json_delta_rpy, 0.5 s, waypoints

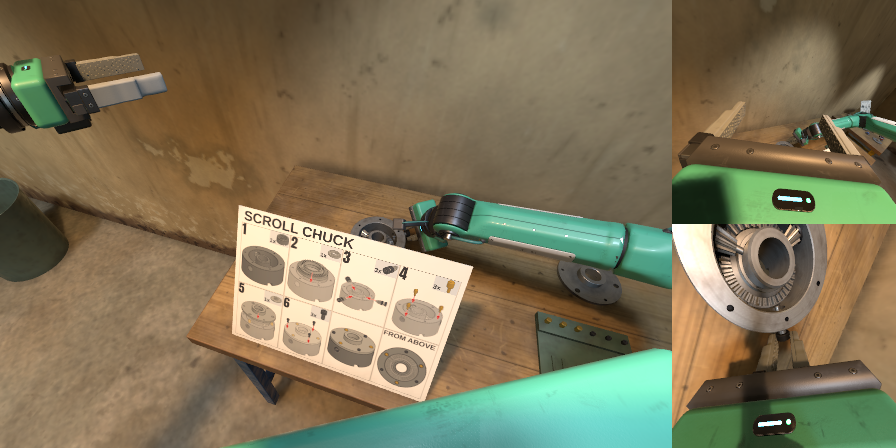R 597 -306 48, 51 9 -85, 85 10 52, 19. L 577 149 508, 43 -90 -7, -89 -44 14, 110. Base. Camera 131 -15 691, 63 -12 -76, -19 -98 0

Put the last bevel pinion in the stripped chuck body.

{"right": {"position": {"x": -1.6, "y": 12.5, "z": 0.0}, "rotation": {"roll": 0.4, "pitch": -0.1, "yaw": 0.0}, "grip": 0.00}, "left": {"position": {"x": -0.4, "y": -0.3, "z": 0.1}}}
